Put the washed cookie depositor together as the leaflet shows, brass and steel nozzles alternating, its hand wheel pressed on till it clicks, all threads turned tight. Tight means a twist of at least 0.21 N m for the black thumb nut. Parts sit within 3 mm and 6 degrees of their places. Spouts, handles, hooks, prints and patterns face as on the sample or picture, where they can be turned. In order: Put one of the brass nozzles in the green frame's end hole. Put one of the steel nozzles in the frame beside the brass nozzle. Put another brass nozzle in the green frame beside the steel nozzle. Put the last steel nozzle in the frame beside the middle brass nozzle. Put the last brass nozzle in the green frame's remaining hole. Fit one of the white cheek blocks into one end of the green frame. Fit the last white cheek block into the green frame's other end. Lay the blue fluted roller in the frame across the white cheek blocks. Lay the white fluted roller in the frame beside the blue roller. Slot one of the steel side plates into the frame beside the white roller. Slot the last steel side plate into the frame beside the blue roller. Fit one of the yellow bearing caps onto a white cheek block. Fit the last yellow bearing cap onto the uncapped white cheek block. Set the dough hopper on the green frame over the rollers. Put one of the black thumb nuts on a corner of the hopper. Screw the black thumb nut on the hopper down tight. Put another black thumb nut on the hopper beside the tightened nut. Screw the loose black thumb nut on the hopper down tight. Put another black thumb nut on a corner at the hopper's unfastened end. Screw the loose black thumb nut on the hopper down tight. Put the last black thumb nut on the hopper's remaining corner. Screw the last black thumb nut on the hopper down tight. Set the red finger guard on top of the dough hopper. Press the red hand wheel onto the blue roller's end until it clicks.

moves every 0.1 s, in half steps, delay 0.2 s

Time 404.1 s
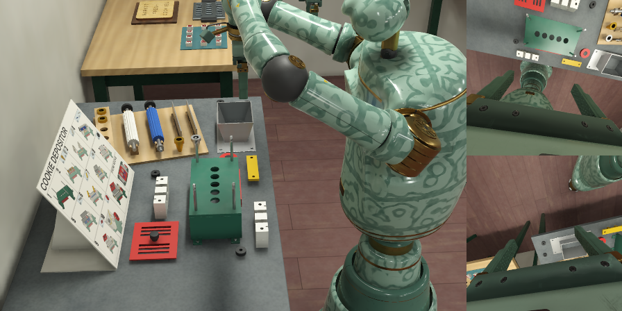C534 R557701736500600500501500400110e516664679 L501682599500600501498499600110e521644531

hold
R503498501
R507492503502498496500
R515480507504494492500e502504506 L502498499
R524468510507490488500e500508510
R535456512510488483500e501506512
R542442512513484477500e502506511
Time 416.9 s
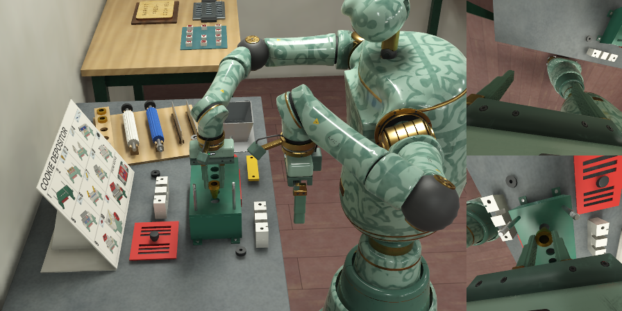C534 R480749584500600500400500497029e508686651 L526701506500600500499500600110e576664457

hold
hold
R499500503
hold
hold
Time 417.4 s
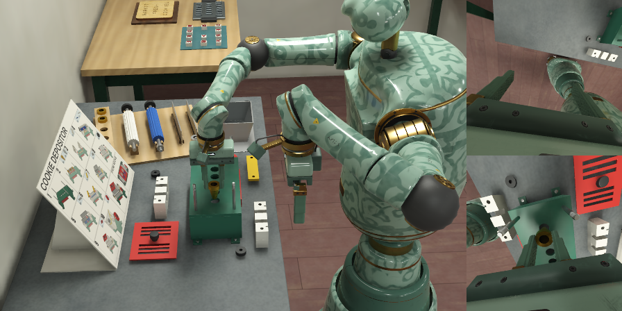C534 R480749584500600500400500497029e508686652 L526701506500600500499500600110e576664457

hold
R501504502
R502510503501498502500
R502514503
R501514502
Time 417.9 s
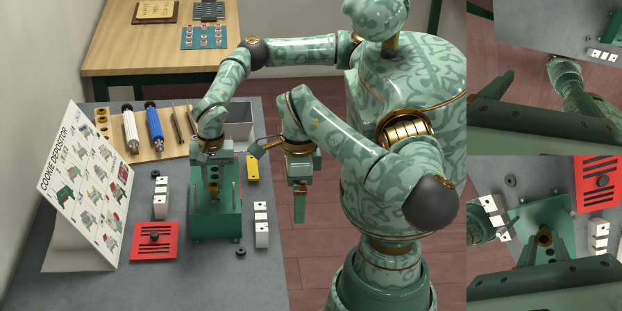C534 R480750585500600500400500497029e508686652 L526701506500600500499500600110e576664457

R500512500
R500514500
R501522502
R501530502
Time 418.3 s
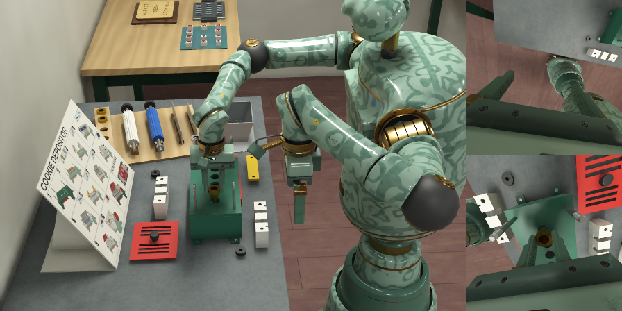C534 R480753585499600501400499497029e508688652 L526701506500600500499500600110e576664457

R500526500
R502518499
R502512499
R501508502
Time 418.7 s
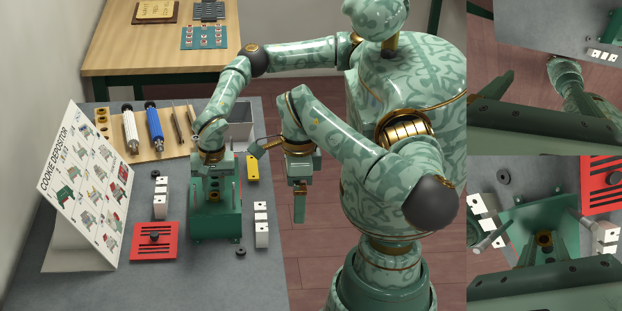C534 R480758585499600501400499497029e508691651 L526701506500600500499500600110e576664457

R501504502
hold
hold
R500502500500500500512
hold
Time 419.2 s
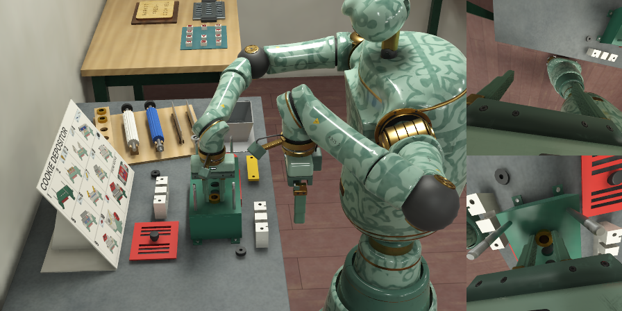C534 R480760585499600501400499497029e508692651 L526701506500600500499500600110e576664457

hold
hold
R501484502500502500500e499498503
R501456502
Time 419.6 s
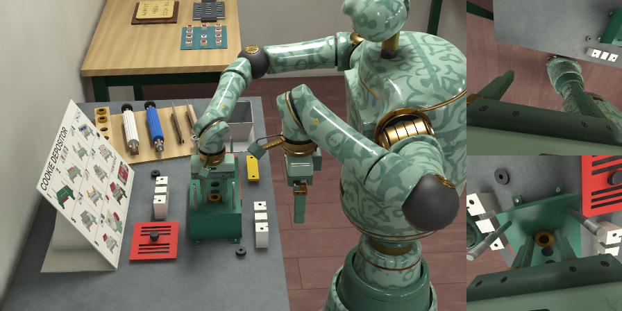C534 R480760585499600501400499497041e508692651 L526701506500600500499500600110e576664457

R497426517500504500500
R493408543500508500500
R488412571500512500500
R482428595499514498500 L501498502
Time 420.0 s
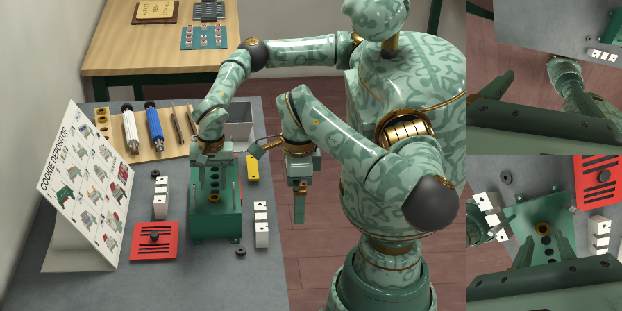C534 R480751587499600501400499499041e508688653 L526701506500600500499500600110e576664457

R480446608501516497500
R479458614502518499500
R479468618502518499500
R479478621500518500500
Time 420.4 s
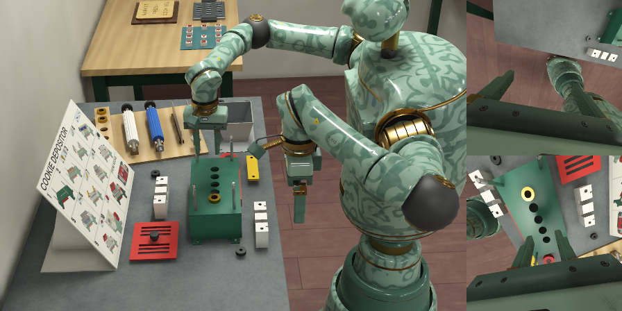C534 R476735608499600500401499511041e510678670 L526701506500600500499500600110e576664457

R477490622500518500500
R477504622502520499500
R479518618502520499500
R480532616500518500500
